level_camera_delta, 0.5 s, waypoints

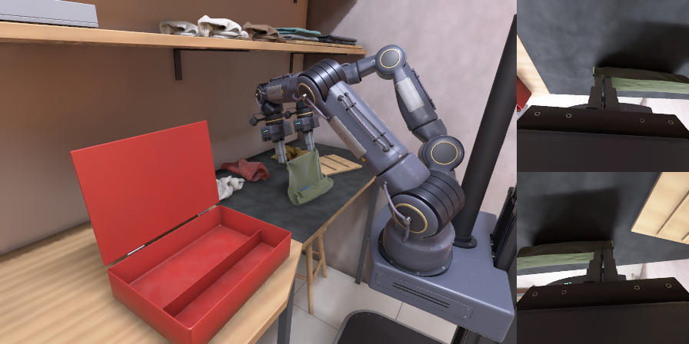R 214 336 1087, 23 95 -20, 65 0 76, 3. L 90 332 939, 23 95 -19, 65 0 76, 3. Base. Camera 471, 1 38 93, 100 -2 0

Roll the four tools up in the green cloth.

R500500500500500500503 L501500500500500500503 B500499500
